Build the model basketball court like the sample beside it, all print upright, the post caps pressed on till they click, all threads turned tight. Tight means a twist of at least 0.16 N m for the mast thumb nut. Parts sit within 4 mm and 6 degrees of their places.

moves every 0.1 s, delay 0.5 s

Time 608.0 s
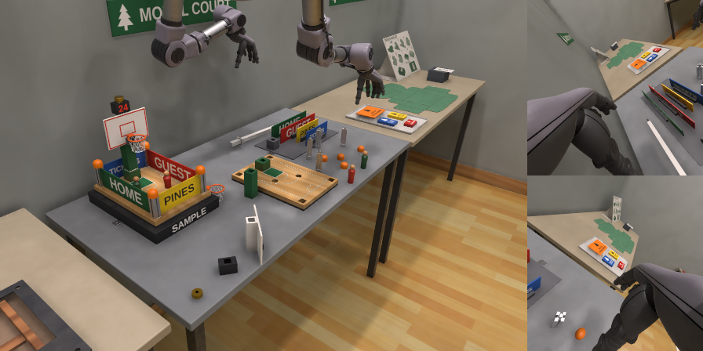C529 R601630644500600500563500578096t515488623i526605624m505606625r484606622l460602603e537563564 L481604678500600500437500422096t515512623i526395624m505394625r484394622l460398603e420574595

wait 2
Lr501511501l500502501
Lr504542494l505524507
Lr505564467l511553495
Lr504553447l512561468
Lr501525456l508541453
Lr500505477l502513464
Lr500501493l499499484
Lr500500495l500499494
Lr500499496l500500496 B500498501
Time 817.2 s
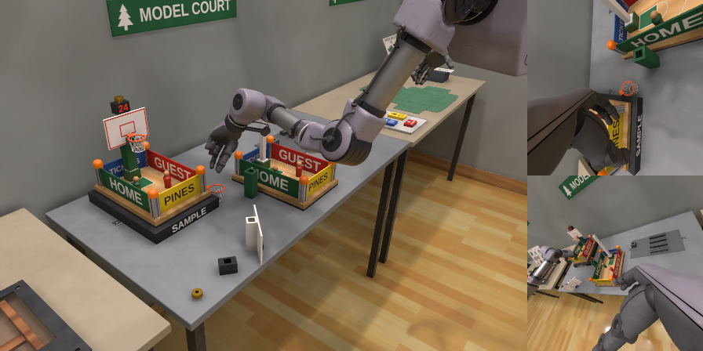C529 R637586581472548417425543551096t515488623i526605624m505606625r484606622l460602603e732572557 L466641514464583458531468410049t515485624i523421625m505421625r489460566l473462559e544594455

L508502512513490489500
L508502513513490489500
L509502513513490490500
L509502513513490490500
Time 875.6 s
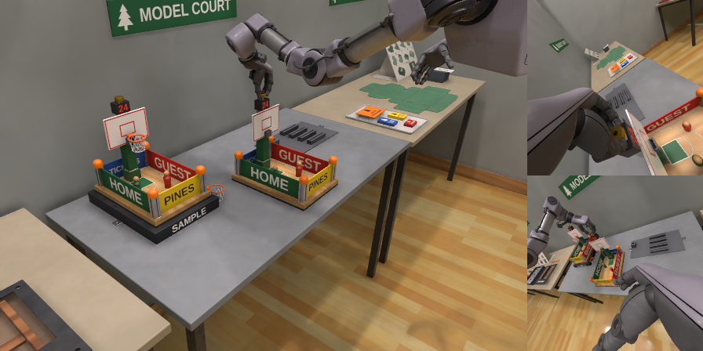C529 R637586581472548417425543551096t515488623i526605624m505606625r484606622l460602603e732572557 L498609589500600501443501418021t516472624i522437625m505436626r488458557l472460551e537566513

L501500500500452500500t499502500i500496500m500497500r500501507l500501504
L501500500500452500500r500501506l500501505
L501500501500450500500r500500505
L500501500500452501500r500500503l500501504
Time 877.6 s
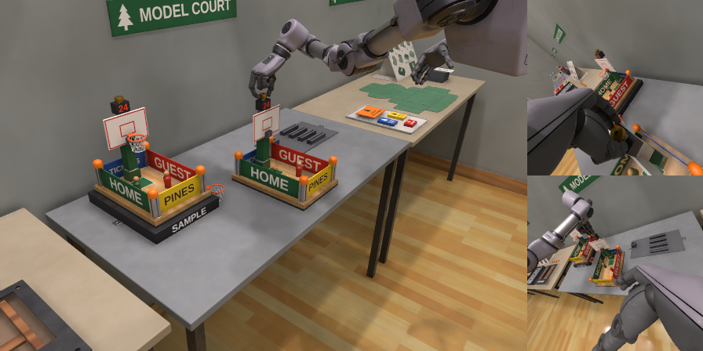C529 R637586581472548417425543551096t515488623i526605624m505606625r484606622l460602603e732572557 L498609588500600500589500545026t515474624i522432625m505434626r489460566l473462560e562563529

L500500500500504500500t500493499i500501500m500504499
L500501500500509500500t501486497i500504498m500507498r500500498l500500498
L500501500500518500500t502479494i499507497m500510497r500500497
L500501500500529500500t501482495i499508497l500500497
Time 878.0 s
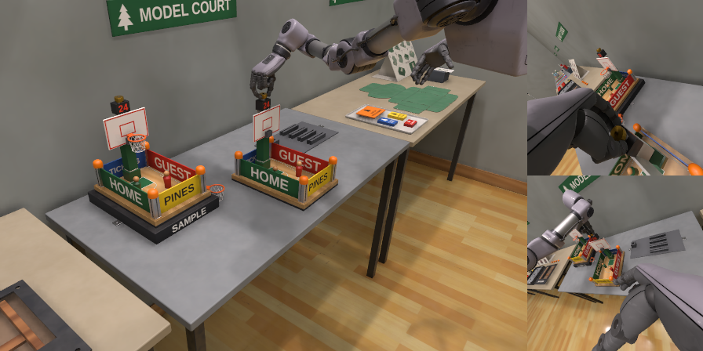C529 R637586581472548417425543551096t515488623i526605624m505606625r484606622l460602603e732572557 L498609588500600500589500546023t515475625i522436625m505438626r489460566l473462560e562562530

L501500500500539500500t501486496m500508497r500500497
L500500500500545500500t501484495m500509496r500500497l500500498
L500500500500549500500t501482494i499509497l500500498
L499500499500549500500t501479494i499510497m500510496r500500497l500500498
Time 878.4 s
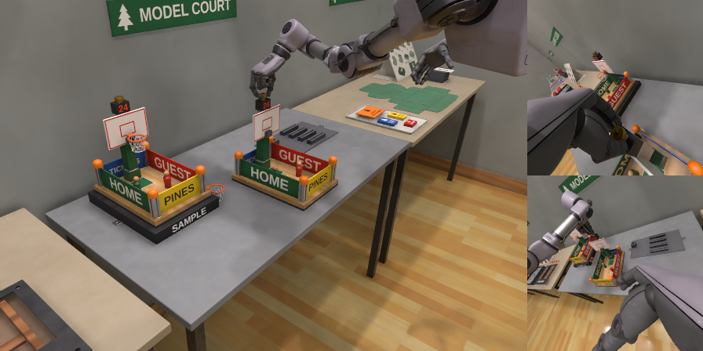C529 R637586581472548417425543551096t515488623i526605624m505606625r484606622l460602603e732572557 L498609589500600500593500537020t515473624i522437625m505438625r489460565l473462559e563564528

L500500500501549500500l500500498
L499500500500548500500r500499497l500499498
L499500500500549500500l500499498
L499500499500550499500
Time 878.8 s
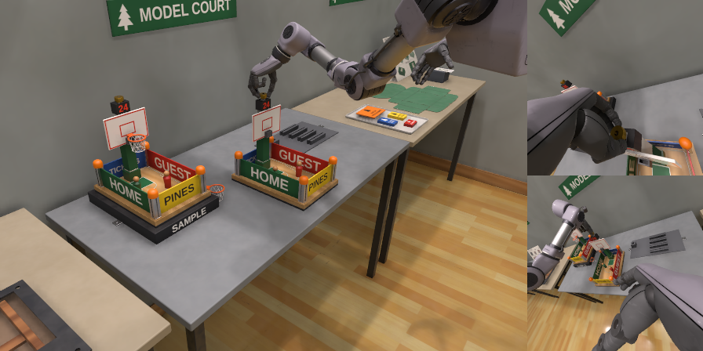C529 R637586581472548417425543551096t515488623i526605624m505606625r484606622l460602603e732572557 L498609589500600499598500480020t515473624i522437625m505439625r489460561l473462556e567577519

L500500499500549499500r500499499l500499498
L500500500500549499500
L499500500500550499500
L499500499500546499500r500499499l500499499
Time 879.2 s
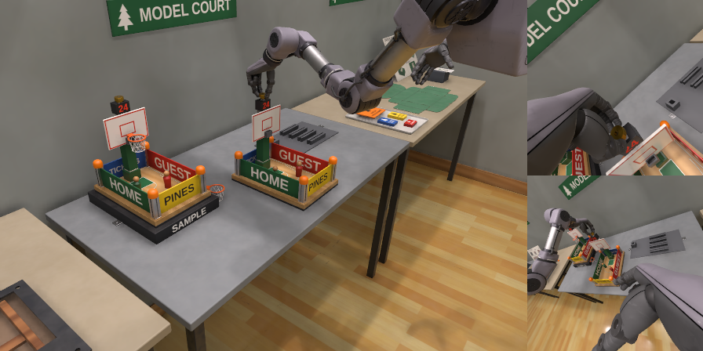C529 R637586581472548417425543551096t515488623i526605624m505606625r484606622l460602603e732572557 L498609589499600499561500421019t515472624i522437625m505439625r488459558l473462554e563583510

L499500499500539499500
L500500499500529499500t500488496i500506498m500507497
L500499500499518499500t500498500i500501500m500501500r500501501l500501500
L500500500499508499500t500501500i500499500m500499500
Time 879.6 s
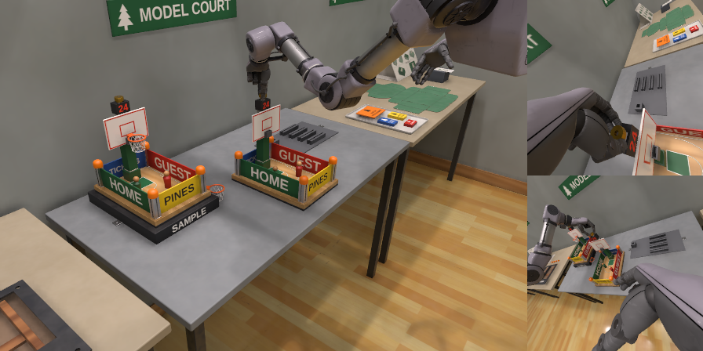C529 R637586581472548417425543551096t515488623i526605624m505606625r484606622l460602603e732572557 L498609589499600500494500400019t515472624i522437625m505439625r488458557l472461552e548580507

L500500500500499499500
L500501499500491500500t500500499i500499500m500499500
L500501499499482500500i500499500m500499500
L500501500499472500500t500504500i500496500m500496500
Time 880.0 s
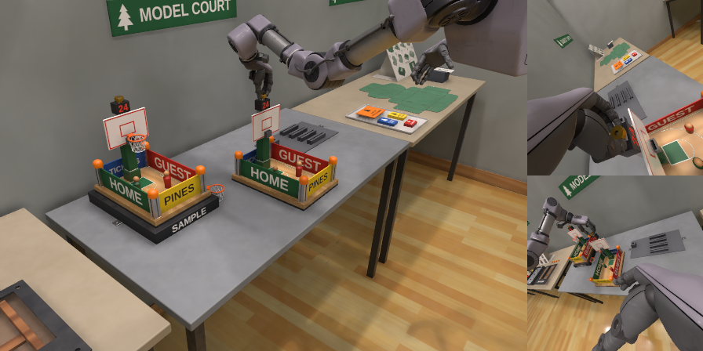C529 R637586581472548417425543551096t515488623i526605624m505606625r484606622l460602603e732572557 L498609589500600501446500416020t515473624i522437625m505439625r488457556l472460551e538569512

L500500500500461500500t500505500i501493500m500492500r500501503l500501504
L501500500500455500500t500504501i500495500r500501505l500501505
L501501500500452500500t500501500r500502506l500501506
L500500501500451500500r500501506l500501505
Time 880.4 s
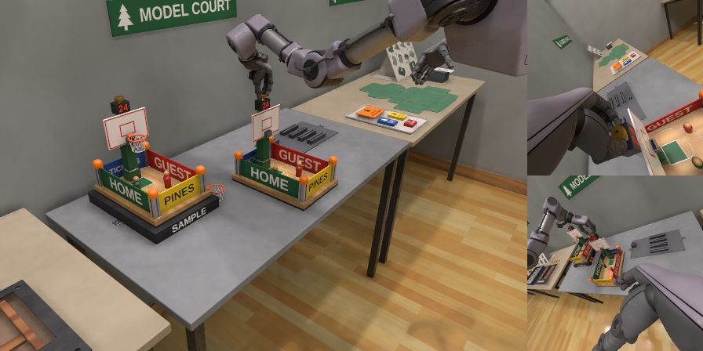C529 R637586581472548417425543551096t515488623i526605624m505606625r484606622l460602603e732572557 L498609589500600500450500413023t516474624i522435625m505437625r488458557l472461551e538568512

L500500500500451501500r500500504
L500500500500450501500l500500502
L501501500499450501500r500500501
L501500501499452500500r500500501
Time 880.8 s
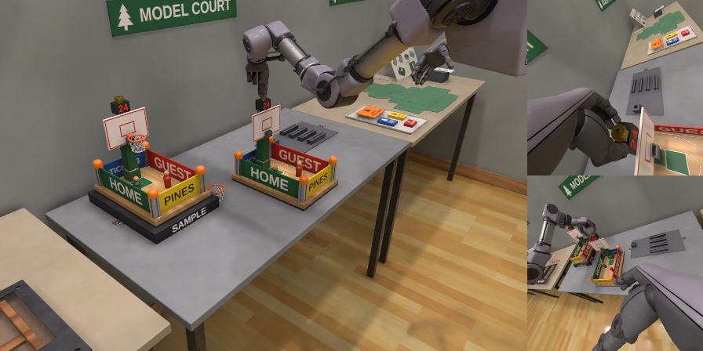C529 R637586581472548417425543551096t515488623i526605624m505606625r484606622l460602603e732572557 L498609588501600499506499400034t515479624i523429625m505430625r489459560l473462555e547579507

L501500501499452500500
L500500501499451501500
L500500501499451501500
L500500501499454500500
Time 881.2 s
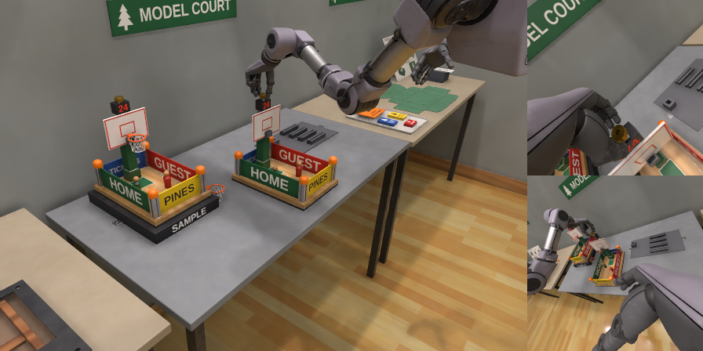C529 R637586581472548417425543551096t515488623i526605624m505606625r484606622l460602603e732572557 L498609588501600501571500429034t516478624i523429625m505429625r489460565l473463559e561584509

L500499500499462500500
L500499500499472500500t499498500i500503500m500503500
L500500499499482500500t499496500i500505500m500505500
L500500500499491500500m500505500
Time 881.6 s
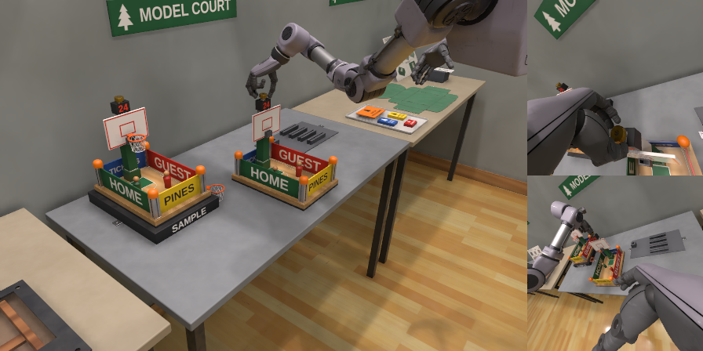C529 R637586581472548417425543551096t515488623i526605624m505606625r484606622l460602603e732572557 L498609588500600501600500492034t516478624i523429625m505429625r489460566l473462559e567578518

L500500499t500496500i500505500m500505500
L500500500500499500500t500496500i500505500m500505500
Lt500496500i500505500m500505500
L500500500t501500500i500501500m500501500
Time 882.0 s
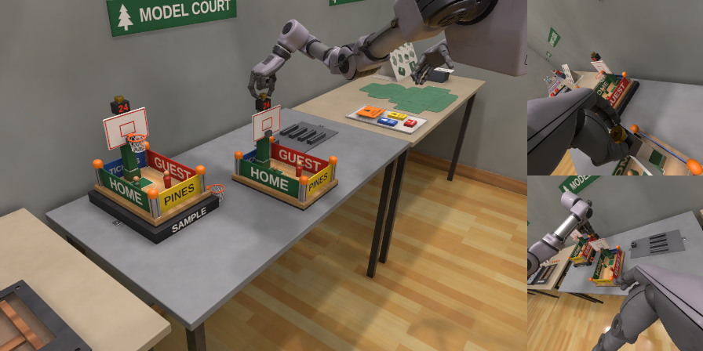C529 R637586581472548417425543551096t515488623i526605624m505606625r484606622l460602603e732572557 L498609589500600500591500541031t515477624i523430625m505431625r489460566l473462559e563565528

Lt501492498i500503499m500503498r500500499
L500500500500502500500t502483495i500506497m500507496r500500497l500500498
L500500500500505500500t502477493i499510497m500510496
L500500500500513500500i499510497r500500497l500500497
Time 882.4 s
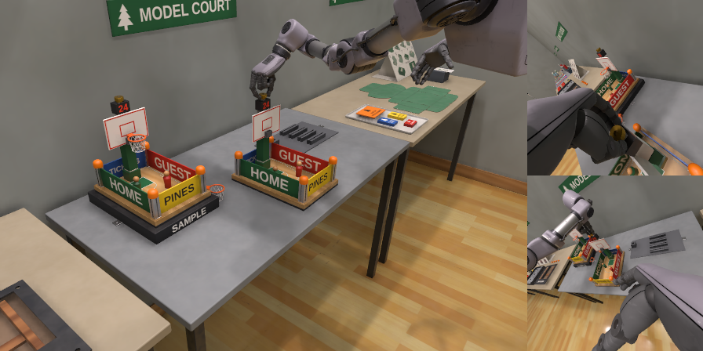C529 R637586581472548417425543551096t515488623i526605624m505606625r484606622l460602603e732572557 L498609588500600500589500546023t515474624i522436626m505436626r489460566l473462559e562562530

L500500500500522500500i499511497m500510496r500500497
L500500500500533500500t501481494l500500498
L500500500500543500500t501486496i499508497m500507497r500500497l500500498
L500500500500547500500r500500497l500500498
L499500500500549500500t501483495i499509497l500499498
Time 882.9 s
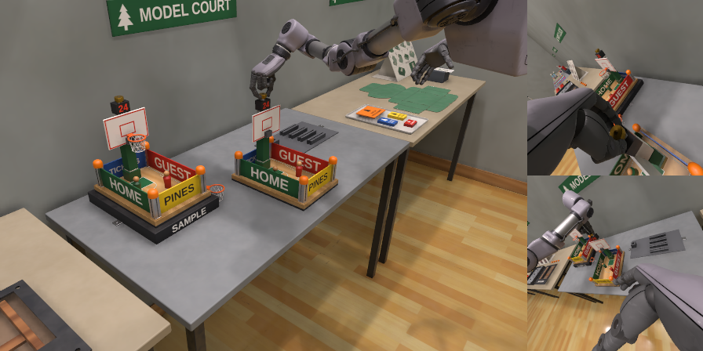C529 R637586581472548417425543551096t515488623i526605624m505606625r484606622l460602603e732572557 L498609588500600500590500543020t515472624i522437625m505437625r489460564l473462558e562563529

L499500500501549500500t501481494i499510497m500508496r500499497l500499498
L500500499501548500500t501479493i499511497m500509496l500499498
L500500500500549500500l500499498
L499500500500550500500r500499499
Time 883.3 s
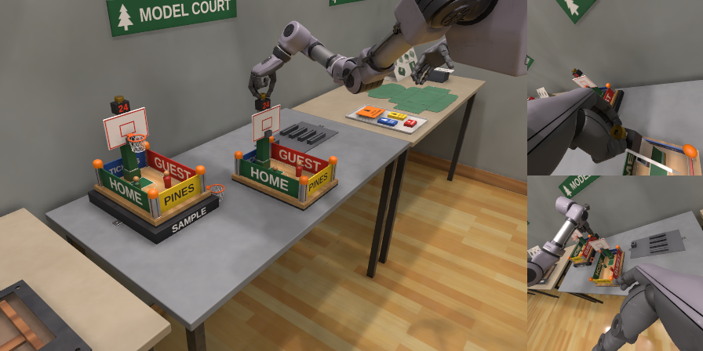C529 R637586581472548417425543551096t515488623i526605624m505606625r484606622l460602603e732572557 L498609589500600500600500499019t515472624i522437625m505438625r489460561l473462555e567575521

L499499500500549499500r500498499l500499499
L500500500500549499500
L499500500500550499500
L499499500500549499500
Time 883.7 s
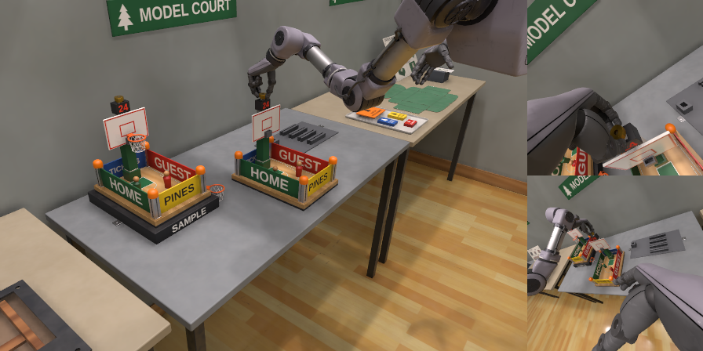C529 R637586581472548417425543551096t515488623i526605624m505606625r484606622l460602603e732572557 L498609588500600500576500435019t515471624i522436625m505438625r488459557l473461553e564583511

L500499500500542499500
L500499500500534499500t500482495i499510497m500508497
L500499500500525499500t500492498i500505499m500504499
L500499500500514499500t500501500i500499500m500500499
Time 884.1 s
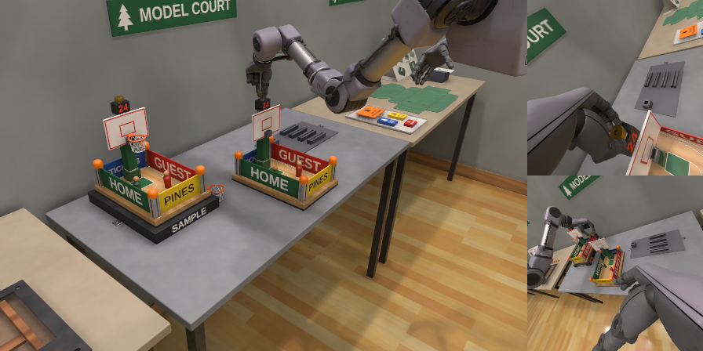C529 R637586581472548417425543551096t515488623i526605624m505606625r484606622l460602603e732572557 L498609589499600499513499401019t515471624i522436625m505438625r488457556l472460551e551581507

L500499500500504499500m500499500
L499500500500497500500i500499500
L499501499499487500500t500500499i500499500m500499500
L500500499499478500500t500501500i500498500m500498500
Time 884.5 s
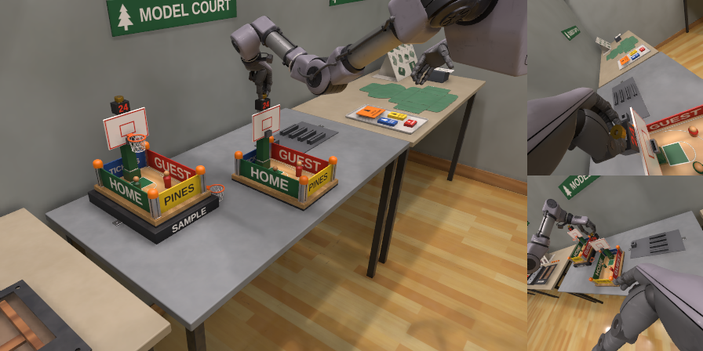C529 R637586581472548417425543551096t515488623i526605624m505606625r484606622l460602603e732572557 L498609589499600500453500412019t515471624i522436625m505438625r488457556l472460551e539570511

L501501500500467500500t500505500i501494500m500494500r500501502l500501501
L501501500500458500500m500494500r500501505l500501504
L501501500500453500500m500495500r500503507
L500500500500450500500t500501500i500499500r500502507l500501505
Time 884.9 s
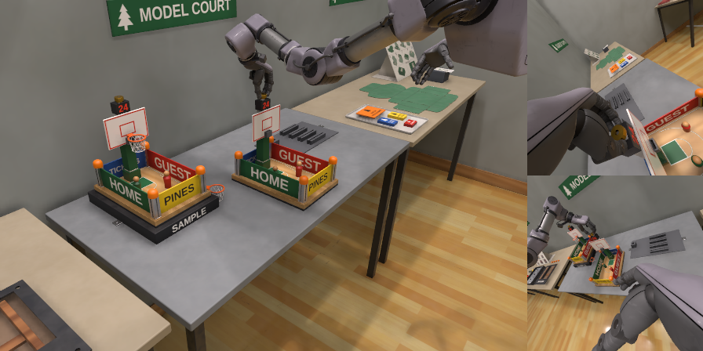C529 R637586581472548417425543551096t515488623i526605624m505606625r484606622l460602603e732572557 L498609589500600500444500417023t515473624i522435625m505436625r488457556l472460551e537566513

L500500501500451501500r500501505l500501504
L500500501500451501500t500499500i500501500r500500503l500501504
L501500500500451501500
L501501500499451500500r500500501
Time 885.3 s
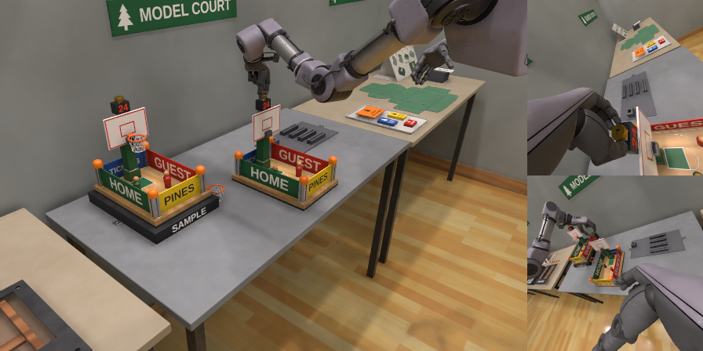C529 R637586581472548417425543551096t515488623i526605624m505606625r484606622l460602603e732572557 L498609588500600499486499401031t515477624i523430626m505432625r488458558l473461552e545577507

L500501501499451500500
L500500501499450501500
L500500501499451501500
L500500501499452500500
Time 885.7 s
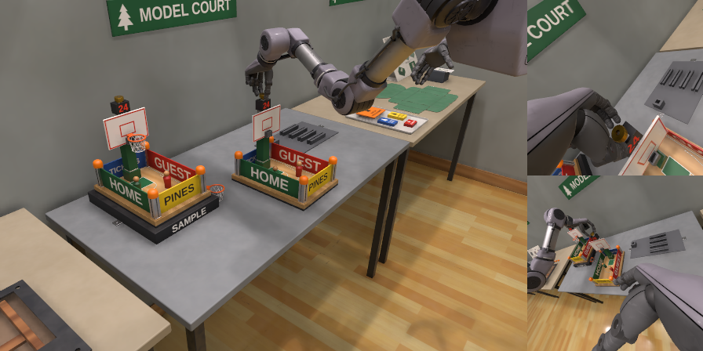C529 R637586581472548417425543551096t515488623i526605624m505606625r484606622l460602603e732572557 L498609589501600500554500416034t515478624i523429626m505429625r489460565l473462558e559584508

L500499501499457500500
L500499500499464500500i500501500
L500500499499476500500t500497500i500505500m500504500
L500500499499486500500t500496500i499506500m500505500
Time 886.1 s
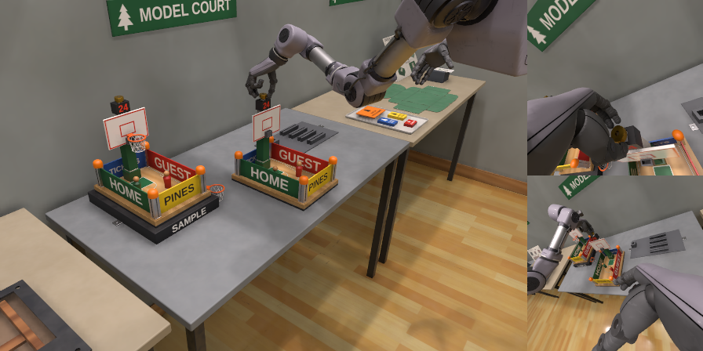C529 R637586581472548417425543551096t515488623i526605624m505606625r484606622l460602603e732572557 L498609588501600501596499473033t515477624i523429626m505429625r489460566l473462559e567580516

L500500499499494500500i499506500m500505500
L500499500500498500500t500497500i499506500m500505500
Lt500497500i499506500m500505500
Lt500501500i500501499m500505500
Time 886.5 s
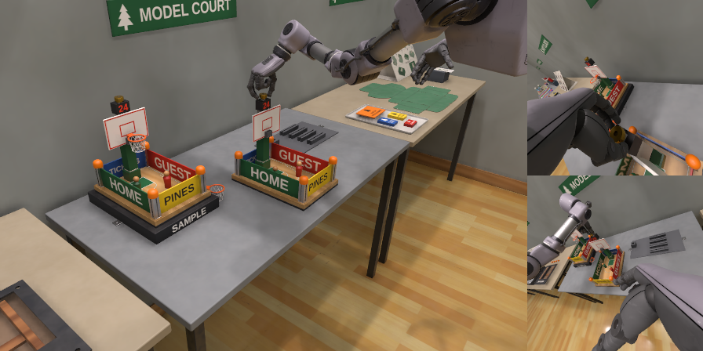C529 R637586581472548417425543551096t515488623i526605624m505606625r484606622l460602603e732572557 L498609589500600500594500534033t515477624i523430626m505429625r489460566l473462559e564567527

Li500500499m500505500
L500501500500501500500t500493499i500505499m500502499
L500501500500503500500t501483496i499510498m500504497r500500497l500500498
L500500500500507500500t501485497i499508499m500503498
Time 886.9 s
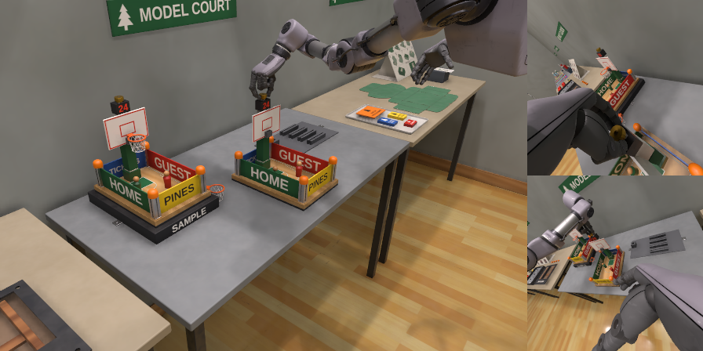C529 R637586581472548417425543551096t515488623i526605624m505606625r484606622l460602603e732572557 L498609588500600500589500546024t515474624i522436626m505435625r489460566l473462559e562562530

L501501500500516500500t501485496i499508497m500505497r500500497l500500497
L500500500500525500500t501485496i499509497m500506498r500500497
L500501500500536500500l500500498
L500500500500544500500t501483495i499510497m500507497r500500497l500500498
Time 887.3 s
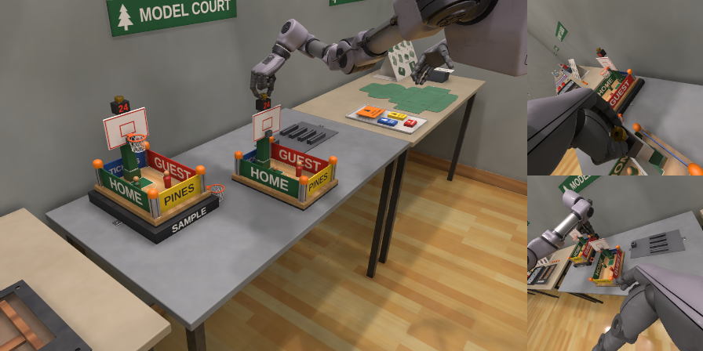C529 R637586581472548417425543551096t515488623i526605624m505606625r484606622l460602603e732572557 L498609589500600500589500546022t515475624i522438625m505439626r489460566l473462559e562562530

L500500499500548500500t501481494i499511496r500499497l500500498
L500500499500548500500t502479493i499512496m500509496l500500498
L499500499501549500500r500499497l500499498
L499500500501549500500l500499498
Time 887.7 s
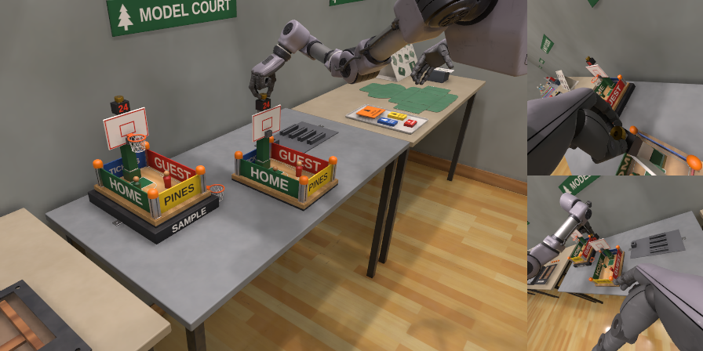C529 R637586581472548417425543551096t515488623i526605624m505606625r484606622l460602603e732572557 L498609589500600500597500525019t515473624i522439626m505438625r489460562l473462556e565569525

L499500500500549500500r500499498l500499498
L500500500500549500500
L500500500500549499500
L500500500500548499500t501480494r500499499l500499499
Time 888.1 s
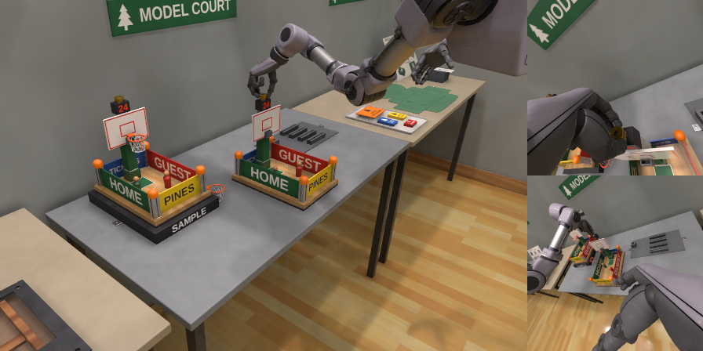C529 R637586581472548417425543551096t515488623i526605624m505606625r484606622l460602603e732572557 L498609589500600499592499460019t515472624i522439626m505438625r488459559l473462554e567581515

L499500500500549499500
L499500499500548499500
L499499499500542498500
L500500500500531498500t501485496i499510497m500506498
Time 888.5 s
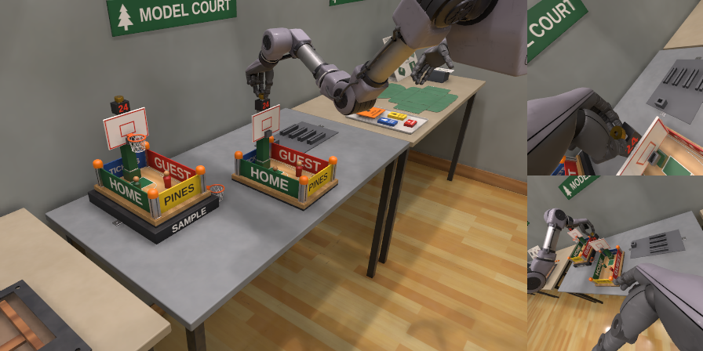C529 R637586581472548417425543551096t515488623i526605624m505606625r484606622l460602603e732572557 L498609589499600499542500409019t516472624i522439626m505438625r488458556l473461552e557584508

L500499500500521499500t500495499i500503499m500502499
L500499500500511500500t500501500i500499500m500499500
L500500499499502500500
L500500500499495500500i500499500m500499500
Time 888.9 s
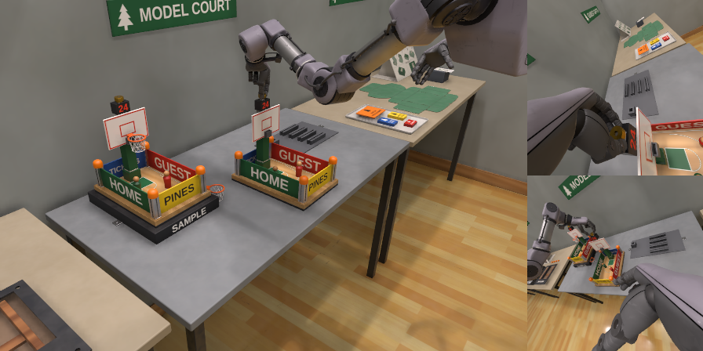C529 R637586581472548417425543551096t515488623i526605624m505606625r484606622l460602603e732572557 L498609589499600500473499404019t515472624i522439626m505438625r488457555l472460551e543575508

L500501500500485499500t500501500i500499500m500499500
L500501500500475500500t500502500i500497500m500497500
L500501499500463500500t500506500i501492500m500493500r500501503l500501502
L501500500500456500500t500505500m500493500r500503506l500501504
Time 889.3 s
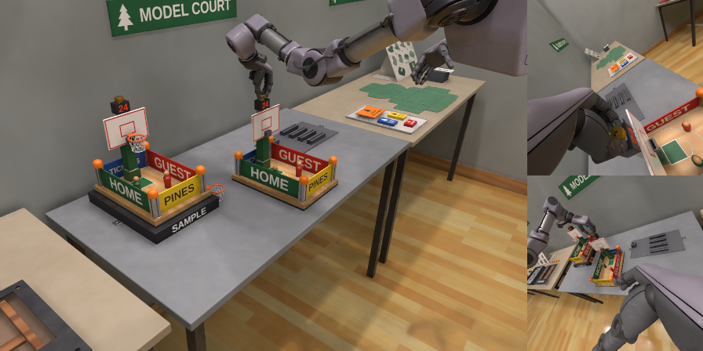C529 R637586581472548417425543551096t515488623i526605624m505606625r484606622l460602603e732572557 L498609589500600501443500418021t516474624i522438626m505437625r488457555l472460551e537566513

L501501500500452500500t500502500m500496500r500502507l500501505
L501500501500451500500t500499500r500502506l500501505
L500500501500450500500r500500505l500501504
L500500500499451501500l500501503
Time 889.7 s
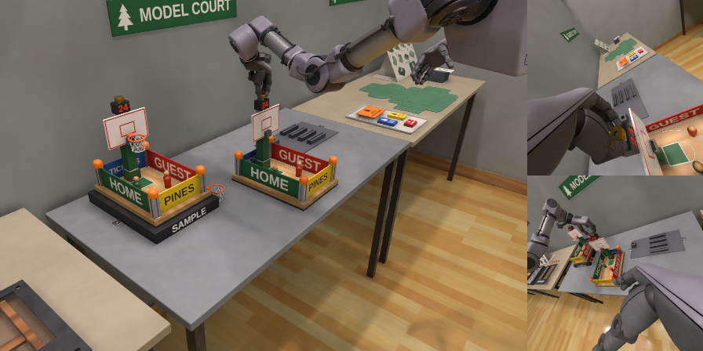C529 R637586581472548417425543551096t515488623i526605624m505606625r484606622l460602603e732572557 L498609589500600500461500408024t516475624i522436626m505435625r488457555l472460551e540572510

L500501500499452501500r500500502l500500502
L501501501499451501500
L501500501499451500500l500500501
L500500501499452500500
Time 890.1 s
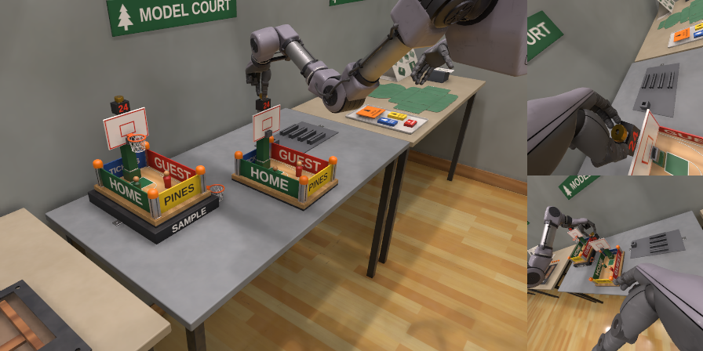C529 R637586581472548417425543551096t515488623i526605624m505606625r484606622l460602603e732572557 L498609588501600500527500404035t516479624i523429626m505429625r489460562l473462556e553583507

L500500501499451501500
L500500501499452501500
L500499500499458501500
L499499500499469500500t499498500i500504500m500502500
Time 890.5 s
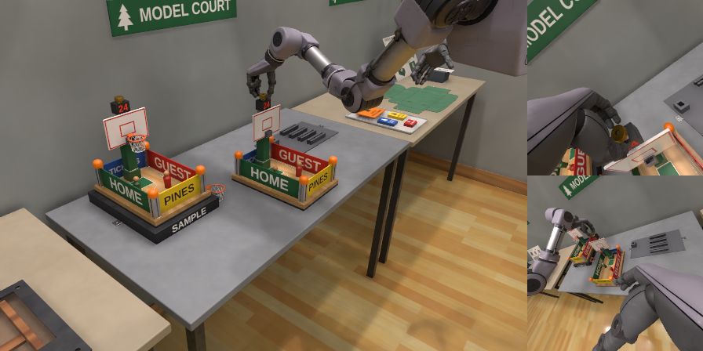C529 R637586581472548417425543551096t515488623i526605624m505606625r484606622l460602603e732572557 L498610588501600500584499446034t516478624i523429626m505429625r489460566l473462559e565582513

L500500500499480500500t499495500i499507499m500505500
L500500499500489500500m500505500
L501500499500495500500t500496500i499506500m500505500
Lt500496500i500504500m500505500
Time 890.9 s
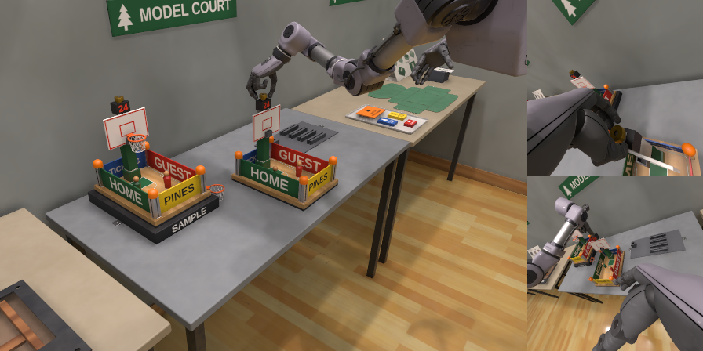C529 R637586581472548417425543551096t515488623i526605624m505606625r484606622l460602603e732572557 L498610589501600500599499513034t516478624i523429626m505429625r489460566l473462560e566572523

Lt500501500i500499500m500505500
Lt500499500i500501500m500501500
Lt501491498i500505499m500503498r500500499l500500499
Lt502483496i499509498m500505497r500500497l500500497
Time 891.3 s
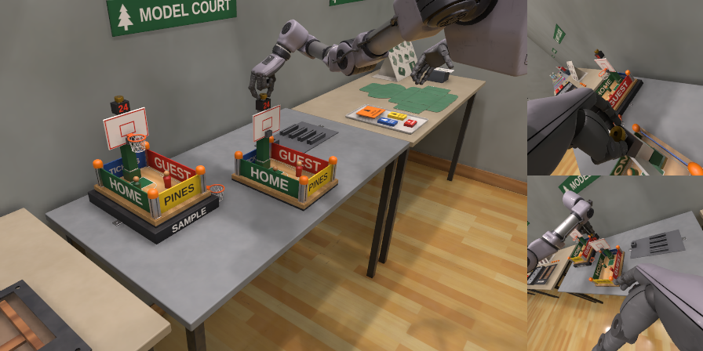C529 R637586581472548417425543551096t515488623i526605624m505606625r484606622l460602603e732572557 L498609589500600500589500545025t515474624i522434625m505433625r489460566l473462560e562563529

Lt501489497i500506498m500504498
L500501501t501488497i499506498m500505498r500500497
Lt501486496i499508498m500506498r500500497l500500498
Lt501485496l500500498
Lm500507498r500500497l500500498
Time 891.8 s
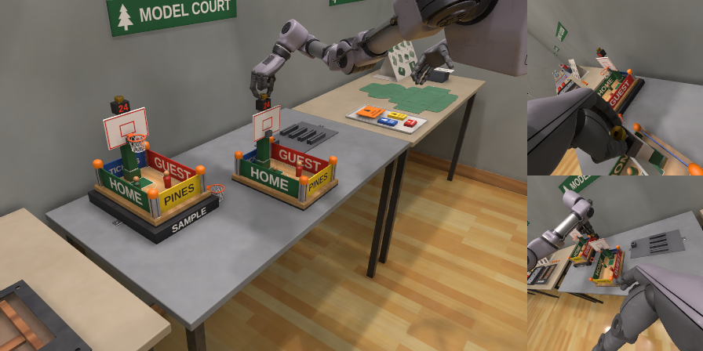C529 R637586581472548417425543551096t515488623i526605624m505606625r484606622l460602603e732572557 L498609588500600500589500546022t515473624i522437626m505437625r489460565l473462559e562562530

Lt502485496i499508497m500507497r500499497l500500498
L500500500500501500500t502484495i499509497l500499498
L500500500500504500500t502483495r500499498l500499498
L500500500500511500500m500507497r500499498l500499498
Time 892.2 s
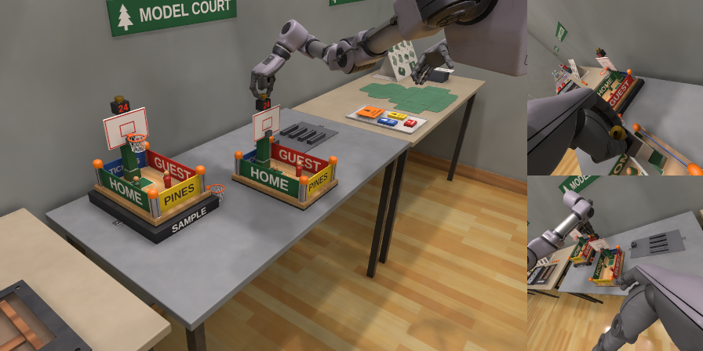C529 R637586581472548417425543551096t515488623i526605624m505606625r484606622l460602603e732572557 L498609589500600500589500546020t515472624i522437625m505437625r489460561l473462556e562562530

L500500500500521500500m500508497l500499498
L500500500500531500500t502482495r500499499
L500500500500540499500i499509497r500499499l500499499
L500500499500546500500t502481494i499510497l500499499
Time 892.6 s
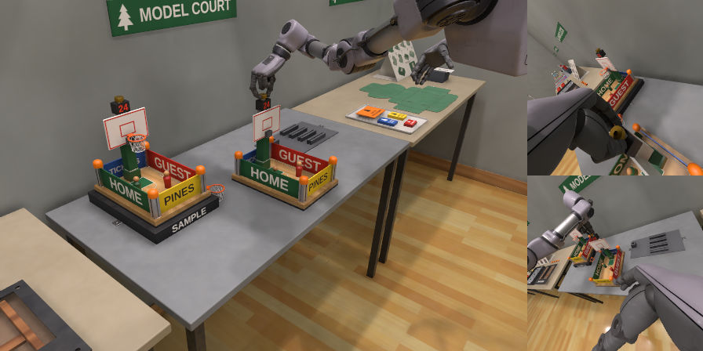C529 R637586581472548417425543551096t515488623i526605624m505606625r484606622l460602603e732572557 L498609589500600500589500545020t515472624i522438625m505437625r488459558l473462553e562562530

L500500499501550500500t501479493i499511496m500509496
L500500499501549500500
L499500500500549500500
L499500500500549500500
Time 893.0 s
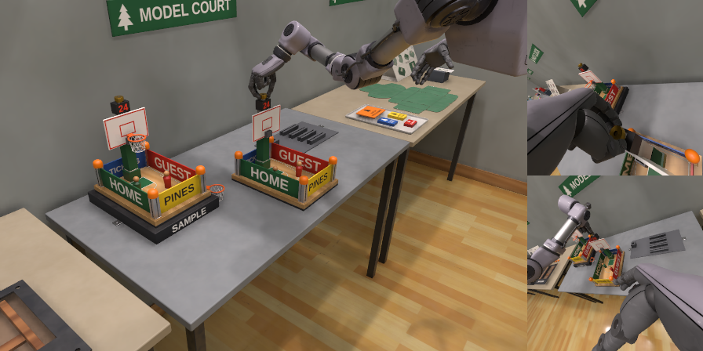C529 R637586581472548417425543551096t515488623i526605624m505606625r484606622l460602603e732572557 L498609589500600499599500512020t515472624i522438625m505437625r488458556l472461551e565571524

L499500500500548500500
L500500500500550500500
L500500500500550499500
L499500500500550499500
